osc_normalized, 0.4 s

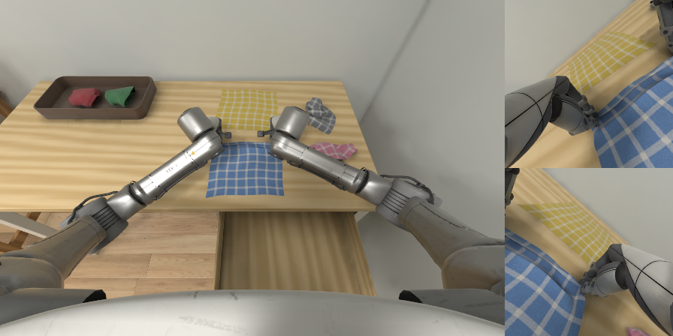R 668 -85 839, 2 0 -100, 100 7 2, 0, tips 17 45 136, 26 56 136, 6 55 137, -11 52 131. L 662 133 838, 2 0 -100, -100 6 -2, 0, tips 17 -42 135, 25 -55 136, 6 -53 135, -12 -51 131. Base. Head 0 56. Camera 128 0 1460, 56 0 -83, 0 -100 0

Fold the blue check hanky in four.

[-0.119, 0.006, 0.137, 0.017, -0.100, -0.015, 1.00, 0.000, 0.000, 0.000, 0.000, 0.000, 0.000, 0.000, 0.000, 0.000, 0.000, 0.000, 0.000, -0.114, -0.002, 0.152, -0.002, -0.108, -0.001, 1.00, 0.000, 0.000, 0.000, 0.000, 0.000, 0.000, 0.000, 0.000, 0.000, 0.000, 0.000, 0.000, 0.000, 0.000, 0.000, 0.000, 0.000]
